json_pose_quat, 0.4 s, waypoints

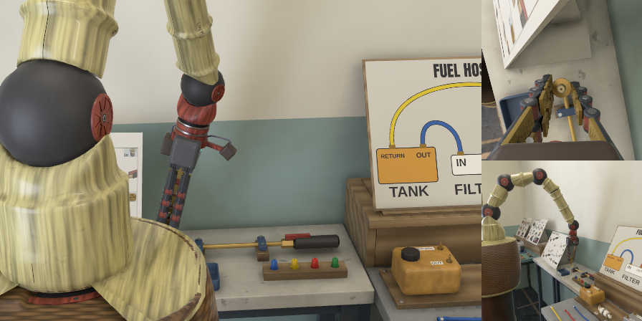R 597 -78 101, 2 26 -97, 99 -11 -1, 27. Camera -774 -200 748, 93 -1 -36, -2 -100 -1
{"arm": {"position": [0.597, -0.078, 0.101], "rotation": [0.089, -0.738, -0.663, -0.095], "gripper": 0.027}}

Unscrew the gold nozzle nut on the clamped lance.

{"arm": {"position": [0.600, -0.075, 0.101], "rotation": [0.118, -0.406, -0.905, -0.055], "gripper": 0.000}}
